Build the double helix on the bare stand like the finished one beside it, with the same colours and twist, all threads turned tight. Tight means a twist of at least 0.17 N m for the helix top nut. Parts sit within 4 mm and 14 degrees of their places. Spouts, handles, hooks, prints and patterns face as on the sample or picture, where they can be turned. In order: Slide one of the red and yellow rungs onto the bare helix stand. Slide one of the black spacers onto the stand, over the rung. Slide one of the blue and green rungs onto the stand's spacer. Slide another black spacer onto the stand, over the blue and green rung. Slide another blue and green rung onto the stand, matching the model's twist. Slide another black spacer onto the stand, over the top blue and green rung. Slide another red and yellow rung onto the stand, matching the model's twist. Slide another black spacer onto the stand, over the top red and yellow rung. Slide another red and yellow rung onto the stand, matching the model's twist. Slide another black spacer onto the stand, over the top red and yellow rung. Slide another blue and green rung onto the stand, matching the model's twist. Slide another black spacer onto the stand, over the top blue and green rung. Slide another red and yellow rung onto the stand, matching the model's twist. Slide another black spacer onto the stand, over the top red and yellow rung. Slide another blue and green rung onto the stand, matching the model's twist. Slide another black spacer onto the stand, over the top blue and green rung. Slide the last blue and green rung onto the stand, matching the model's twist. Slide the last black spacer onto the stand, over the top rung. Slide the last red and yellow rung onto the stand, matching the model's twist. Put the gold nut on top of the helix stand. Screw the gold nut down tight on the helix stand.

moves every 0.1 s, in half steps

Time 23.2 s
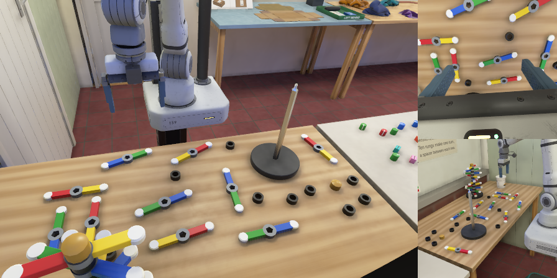C539 R461590391500600499596501529110e472508480

hold
B497500499
B491500496
B482500492
B472500487
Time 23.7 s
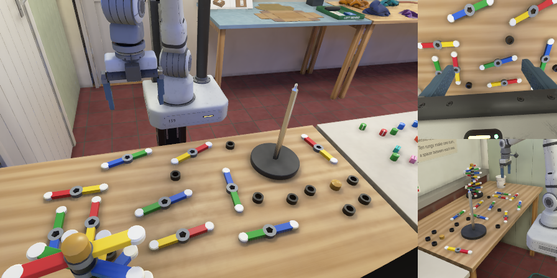C539 R459590395500600499596501528110e471508484

B463501481
B456501476
B451501473
B447501470
R498500500 B444501467
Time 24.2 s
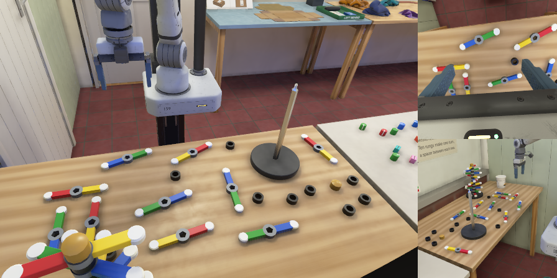C539 R447590420500600499597501523110e464508506

B444501466
B446501465
B449502465
B454502468
B461502472
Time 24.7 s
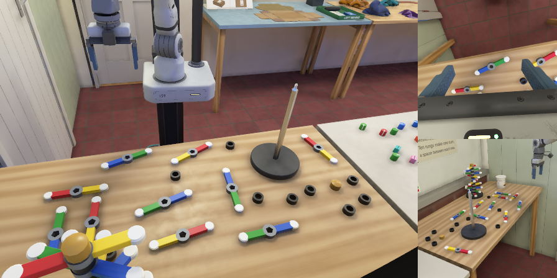C539 R433590446500600499599501516110e456508532

B470502476
R502502498 B479503482
B488503489
R502500498 B496503496
B501504505
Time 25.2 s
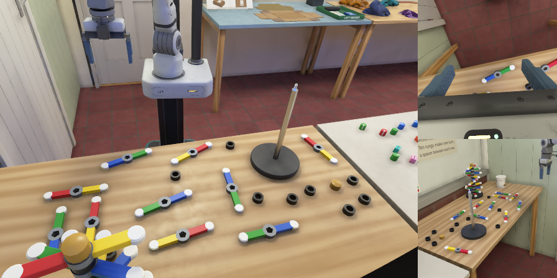C539 R426590456500600499599501512110e453508542

B503504516
B504504530
R502500502 B506504545
B508505557
B509505566
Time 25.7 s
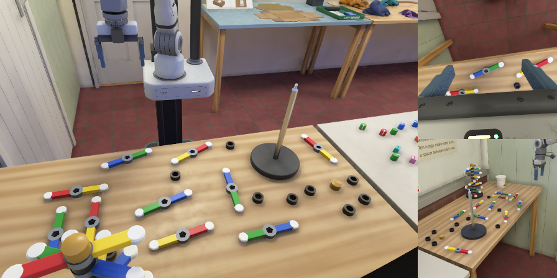C539 R440590451500600499598501522110e456508540

R500500500 B510505575
B511506583
R504500499 B511507589
R502500500 B511507596
R498498502 B513509600
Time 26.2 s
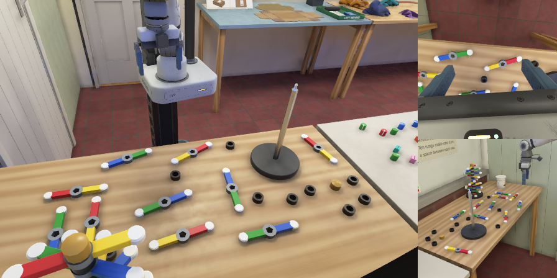C539 R472590445500600499589500546110e465508535

B515511600
B513508598
B511509601
B513515593
B512514588
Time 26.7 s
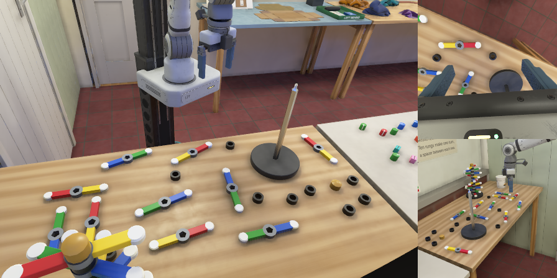C539 R516590449499600499570501572110e479508532

B511512589
B514518579
B515519568
R506502501 B511514559
B511517552
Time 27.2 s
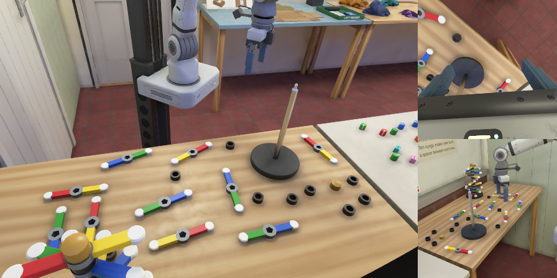C539 R546589461501600499547500588110e491508533

B510520539
B507519535
R491500495 B505519531
B503521521
B502521514
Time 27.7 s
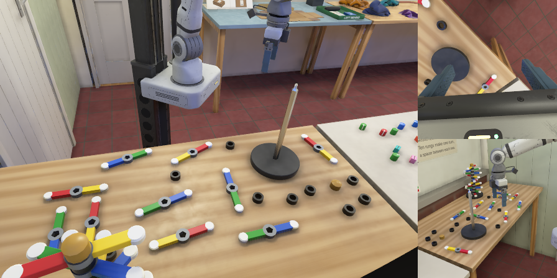C539 R558590468500600499539501592110e496508533

B502521506
R495498497 B506521493
B511521477
B517520455
R499500496 B523519434
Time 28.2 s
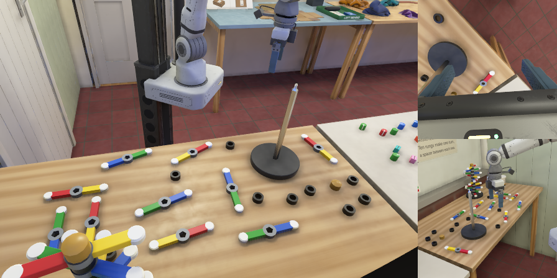C539 R563590465500600499539501592110e501508532

B527517414
R500502498 B532516397
R498502498 B536513384
R497500496500502500500 B539511374
B542509364
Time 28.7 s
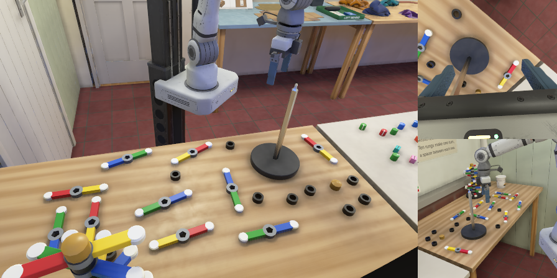C539 R560590442500600499557501582110e511508520

B545505356
R499502496 B546503353
B544502353
B544498356
B546492369
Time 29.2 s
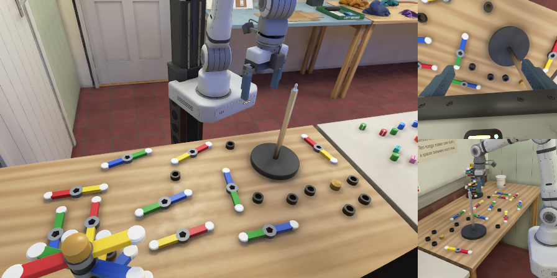C539 R539589410500600498581501559110e519508500

B541495383
B536495391
B535489418
R496506486 B529488437
B521491452
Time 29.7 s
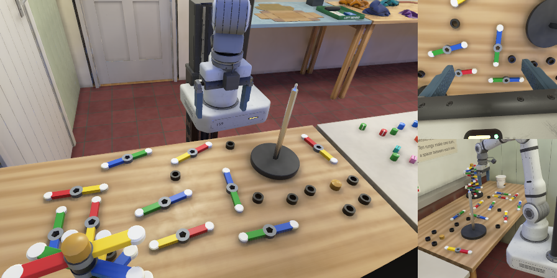C539 R514591391500600500594500534110e521508482

R508490515498498500500 B517487474
R499502496 B512484495
R501504496
hold
hold
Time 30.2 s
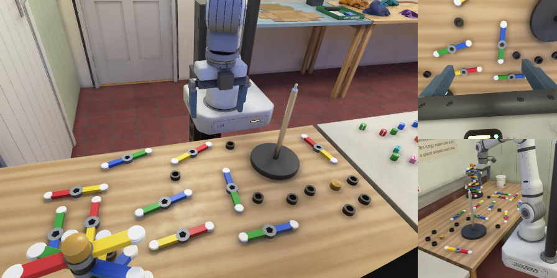C539 R510590389500600499596501529110e521508477

hold
hold
hold
hold
hold
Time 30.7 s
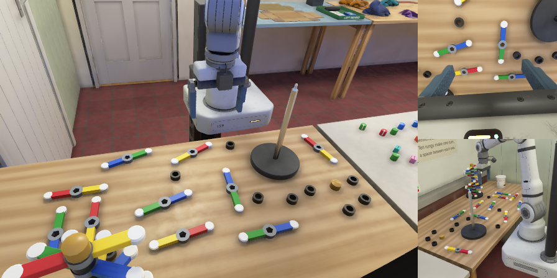C539 R510590388500600499596501529110e521508477

hold
hold
R477514497504492501460 B500500500
R453530495509484503460
R426546491515474506460
R410554492520470509500
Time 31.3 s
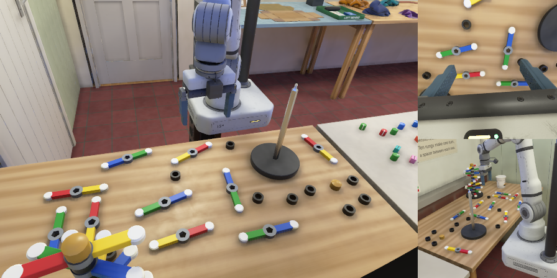C539 R502595387498600505592500539100e519510471

R401558491522468513460
R401560489520466513460
R401558489519466515465
R399556489519466515500
R399556489519468517500
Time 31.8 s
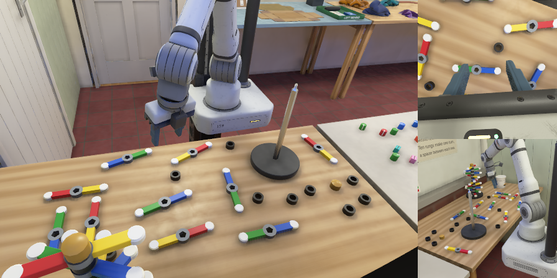C539 R476610385482596520576500565055e511517454

R397558488517468518500
R399558487515466520500
R399556487513466520500
R399556485511466521500
R397554486512466522500
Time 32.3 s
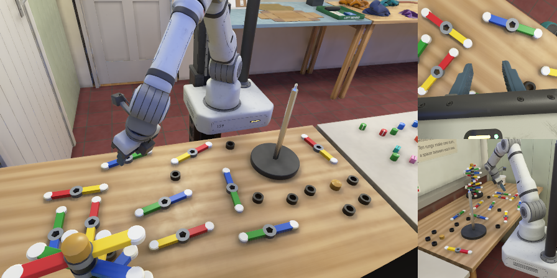C539 R450625381460588525554500584047e502527441

R398554483510466523500
R398554481508466523500
R398554481508464523500
R402552483506466523500
R416544483503470520500
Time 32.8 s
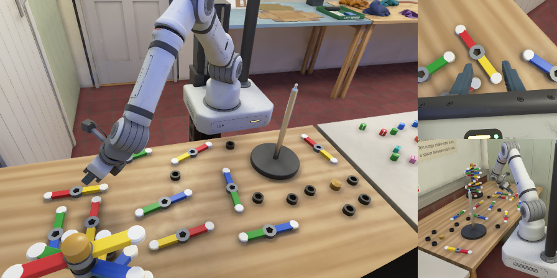C539 R423639377437576517527500596047e492537432

R435534486502478516500
R464518491502486510500
R487506496
R500498500498498502500
hold
